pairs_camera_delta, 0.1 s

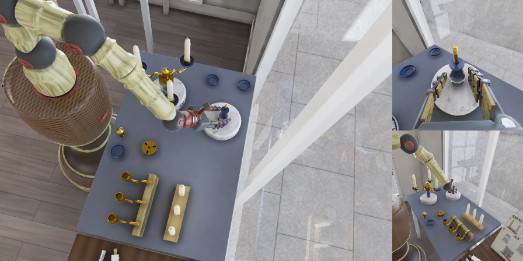R 107 -64 1296, 69 -9 72, 46 82 -33, 59. Camera 1247, 5 -39 -92

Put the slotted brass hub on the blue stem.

position x=-25 y=+3 z=-25 rotation rx=+0.0 ry=+0.0 rz=+0.0
